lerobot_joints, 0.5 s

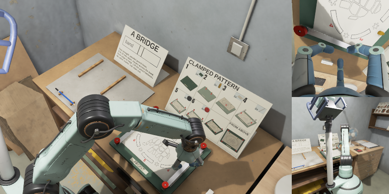R joints 33 22 91 8 58 -32, 432 -273 87, 1 1 -100, 100 -8 1, 36, tips 0 -26 132, 22 13 133, -23 13 133. Torso joints 149. Base. Camera -44 -522 1147, 44 45 -78, 72 -70 1
{"j1.pos": 32.8, "j2.pos": 22.3, "j3.pos": 90.6, "j4.pos": 8.5, "j5.pos": 57.7, "j6.pos": -32.2, "grip.pos": 25, "thumb_x.pos": 0.0, "thumb_y.pos": -26.1, "thumb_z.pos": 132.3, "index_x.pos": 22.4, "index_y.pos": 13.1, "index_z.pos": 132.6, "middle_x.pos": -22.5, "middle_y.pos": 12.8, "middle_z.pos": 132.7, "t1.pos": 148.6, "forward.pos": 0.0, "left.pos": 0.0, "turn_left.pos": 0.0}

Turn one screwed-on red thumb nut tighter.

{"j1.pos": 35.7, "j2.pos": 17.4, "j3.pos": 100.3, "j4.pos": 8.6, "j5.pos": 53.7, "j6.pos": -86.9, "grip.pos": 26, "thumb_x.pos": 0.0, "thumb_y.pos": -26.2, "thumb_z.pos": 132.3, "index_x.pos": 22.9, "index_y.pos": 13.3, "index_z.pos": 132.6, "middle_x.pos": -22.2, "middle_y.pos": 12.5, "middle_z.pos": 132.7, "t1.pos": 148.6, "forward.pos": 0.0, "left.pos": -0.1, "turn_left.pos": 0.0}
